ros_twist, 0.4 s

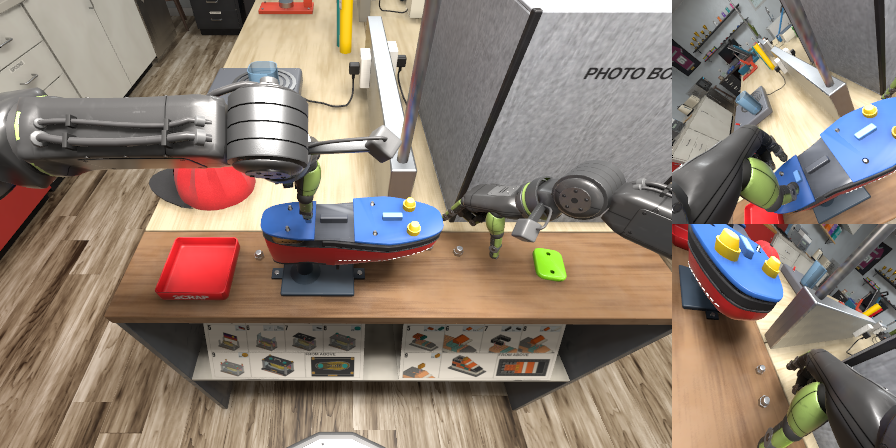R 496 -257 888, 3 2 -100, 76 64 4, 70, tips 15 -12 123, 15 104 124, 6 43 76, -10 40 66, -21 39 59. L 445 40 1035, 3 0 -100, -100 0 -3, 19, tips 15 -23 124, 15 -71 126, 6 -44 74, -10 -40 66, -21 -39 60. Base. Head 0 50. Camera 100 -2 1391, 64 0 -77, 0 -100 0

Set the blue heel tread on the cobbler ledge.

right_twist: {linear: {x: -0.002, y: 0.012, z: 0.058}, angular: {x: 0.01, y: 0.00, z: 0.06}}
right_gripper: {position: 0.043}
right_thumb: {thumb_x: 0.000, thumb_y: 0.052, thumb_z: -0.020}
right_index: {index_x: 0.000, index_y: -0.049, index_z: -0.010}
right_middle: {middle_x: 0.000, middle_y: 0.000, middle_z: 0.000}
right_ring: {ring_x: 0.000, ring_y: 0.000, ring_z: 0.000}
right_little: {little_x: 0.000, little_y: 0.000, little_z: 0.000}
left_twist: {linear: {x: 0.001, y: 0.000, z: -0.068}, angular: {x: 0.00, y: 0.00, z: 0.00}}
left_gripper: {position: 0.020}
left_thumb: {thumb_x: 0.000, thumb_y: 0.000, thumb_z: 0.000}
left_index: {index_x: 0.000, index_y: 0.000, index_z: 0.000}
left_middle: {middle_x: 0.000, middle_y: 0.000, middle_z: 0.000}
left_ring: {ring_x: 0.000, ring_y: 0.000, ring_z: 0.000}
left_little: {little_x: 0.000, little_y: 0.000, little_z: 0.000}
cmd_vel: {linear: {x: 0.000, y: 0.000}, angular: {z: 0.000}}
head: {pan: 0.00, tilt: 0.00}
